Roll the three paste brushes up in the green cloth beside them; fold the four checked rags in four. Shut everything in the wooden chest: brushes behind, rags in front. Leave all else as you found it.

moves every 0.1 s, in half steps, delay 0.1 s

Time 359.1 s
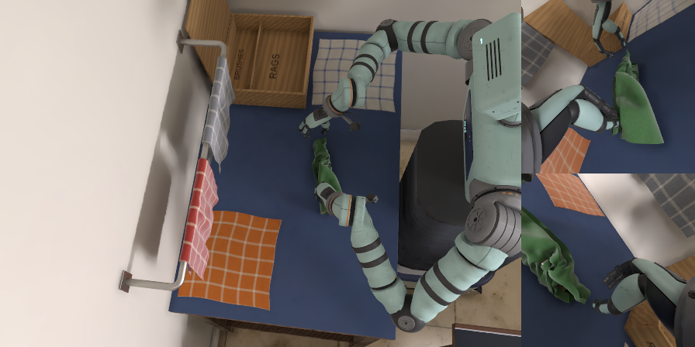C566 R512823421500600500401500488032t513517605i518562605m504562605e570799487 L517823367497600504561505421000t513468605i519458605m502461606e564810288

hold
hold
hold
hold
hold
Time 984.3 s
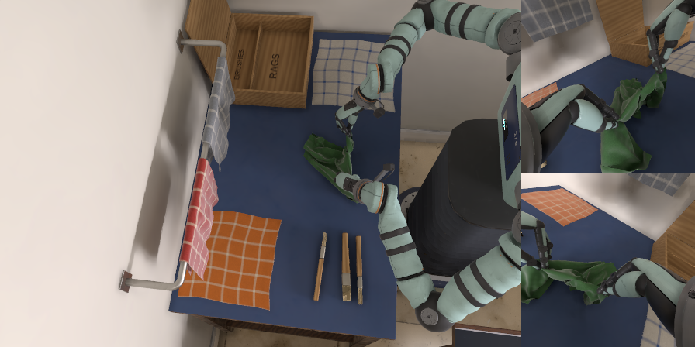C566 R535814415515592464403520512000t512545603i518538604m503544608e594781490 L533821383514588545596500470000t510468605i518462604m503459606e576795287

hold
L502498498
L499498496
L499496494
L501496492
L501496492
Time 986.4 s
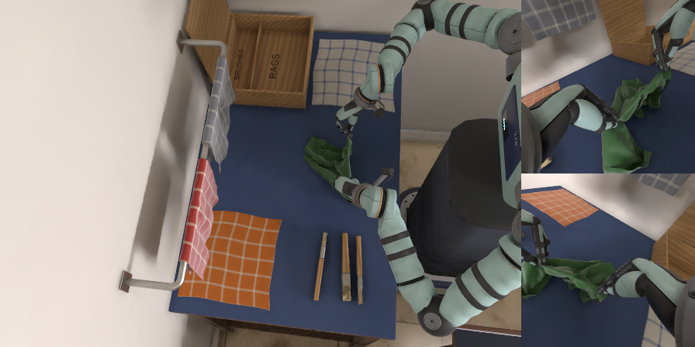C566 R536814415515592463403521512000t512545603i518537604m503544608e594781490 L533821380514588545596500470000t510468605i518461604m503459606e577794285

L501496490
L499496490
L499498490i497516491
L498498488
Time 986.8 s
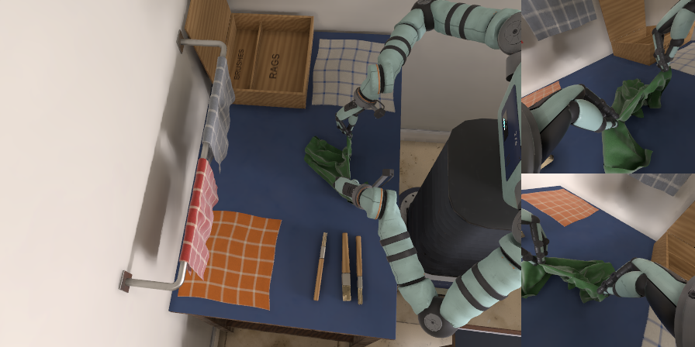C566 R536814415515592463403521512000t512545603i518537604m503544608e594781490 L532821379514588545596500470000t510467605i518461605m503459606e577793284

hold
L501498492t506474488
R501496506502500500500 Le495492495
hold
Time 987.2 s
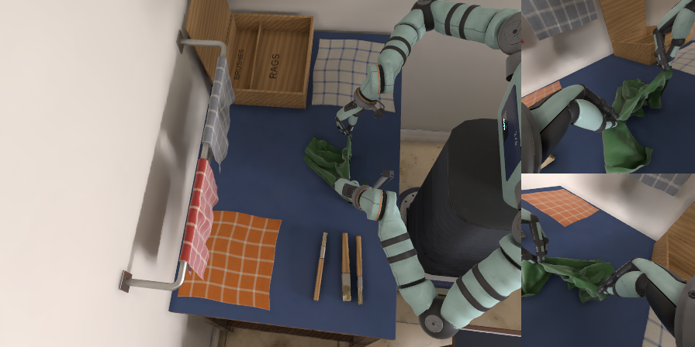C566 R536814414515592463403521512000t512545603i518537604m504544608e593781489 L532821378514588545596500470000t510467605i518460605m503458606e577793283

hold
L499496490
L498496488
L498498488
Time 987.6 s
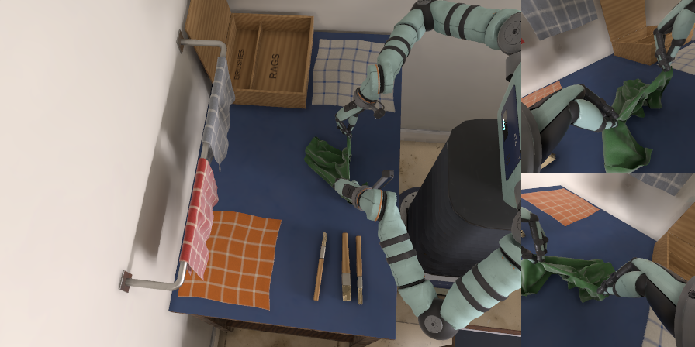C566 R536814414515592463403521512000t512545603i518537604m504544608e593781489 L532821378514588545596500470000t510467605i518460605m503458606e577792283

L498498488
L498498486
L498498486
hold
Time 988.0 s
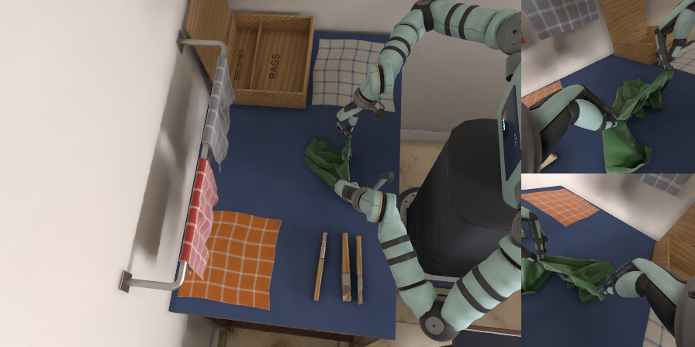C566 R536814414515592463403521511000t512545603i518537604m504544608e593781489 L532821377514588546596500470000t510466605i518459605m503458606e577792282

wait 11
L499500494
L500502498
L501504504
L503506510
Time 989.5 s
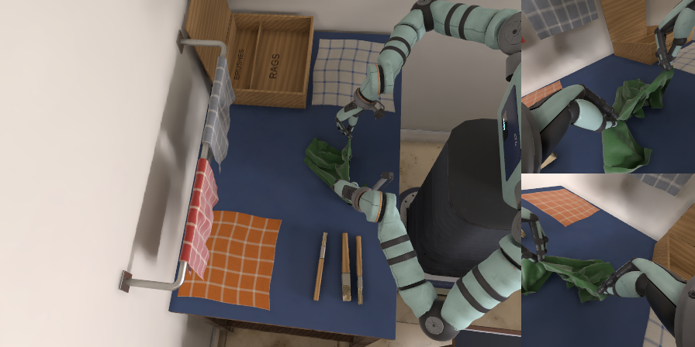C566 R536814414515592463403521511000t512545603i518537604m504544608e593781489 L532822378514588545596500470000t510466605i518459605m503458606e577793283

L504506514
L504506518
L504506518
L504506518
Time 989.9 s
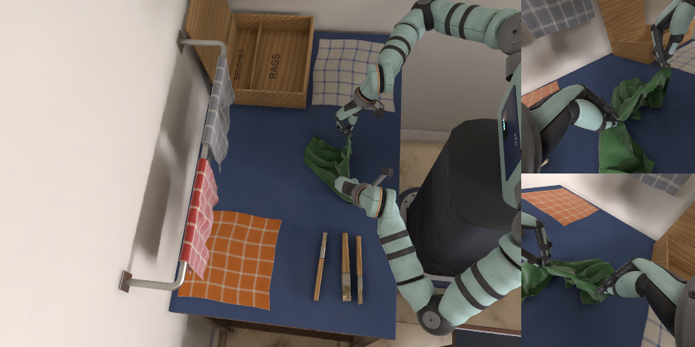C566 R536814415515592464403521512000t512545603i518537603m503544608e593781490 L533824382514588545596500470000t510466605i518459605m503458606e576795287

L502504514
L503500510
L502498504
hold
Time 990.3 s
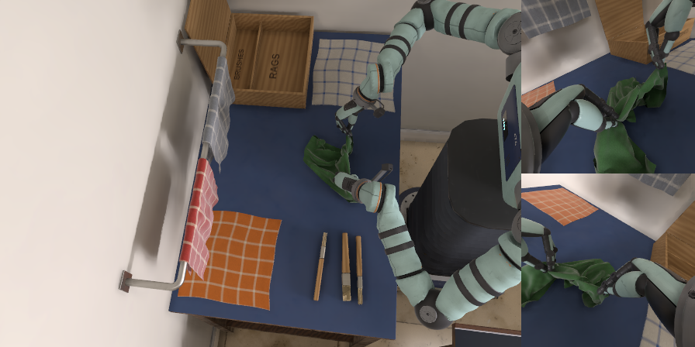C566 R535814415515592464403521512000t512545603i518537603m503544608e593781490 L533825385514588545596500470000t510466605i518460605m503458606e576796289

hold
Lt505476489i497516492m501509495
Lt504490495i499503498m500498498
L502498500t503510500i500483502m500485500
Lt503520500i501475501m500475501
Lt503523500i499476499m500479499
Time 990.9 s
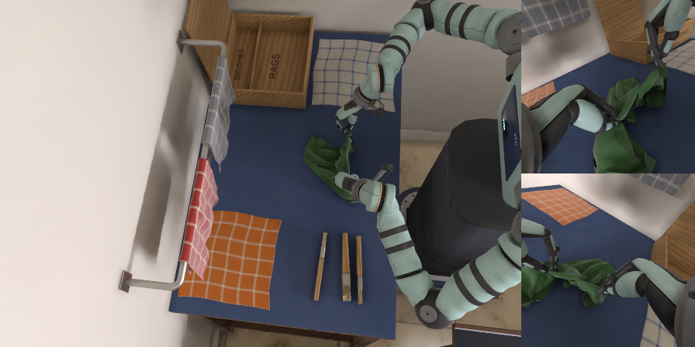C566 R535814415515592464403521512000t512545603i518537603m503544608e593781490 L533825385514588545596500470015t512473604i518447606m503445606e576796289

Lt500515500i499486499m500489499
Lt500506500i499495499
Lt500501500
hold
